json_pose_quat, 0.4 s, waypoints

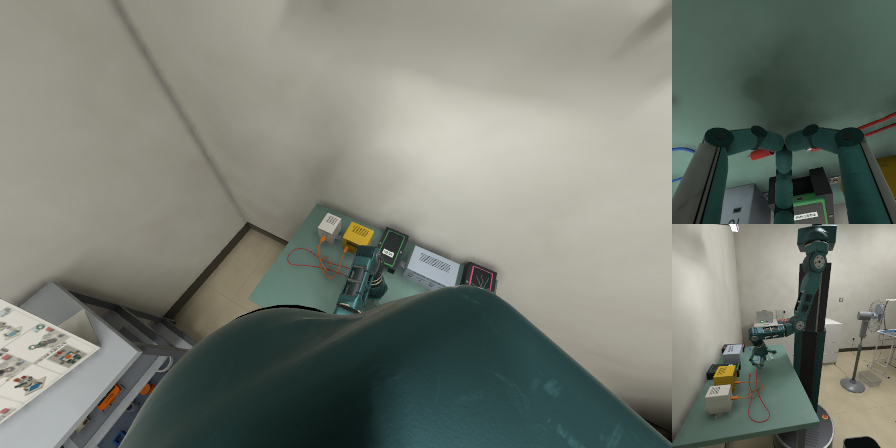R 205 -303 32, 8 -13 -99, 93 -34 12, 4, tips 0 -10 136, 9 5 135, -9 5 136. Base. Head -38 57. Camera 85 -43 896, 43 -33 -84, -61 -79 0
{"arm": {"position": [0.205, -0.303, 0.032], "rotation": [0.074, 0.818, 0.571, -0.005], "gripper": 0.004, "thumb": [0.000, -0.010, 0.136], "index": [0.009, 0.005, 0.135], "middle": [-0.009, 0.005, 0.136]}, "base": [0.000, 0.000, 0.000], "head": [-0.662, 0.995]}

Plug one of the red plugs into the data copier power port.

{"arm": {"position": [0.163, -0.346, 0.044], "rotation": [0.075, 0.664, 0.743, -0.030], "gripper": 0.000, "thumb": [0.000, -0.008, 0.135], "index": [0.007, 0.004, 0.134], "middle": [-0.007, 0.004, 0.134]}}
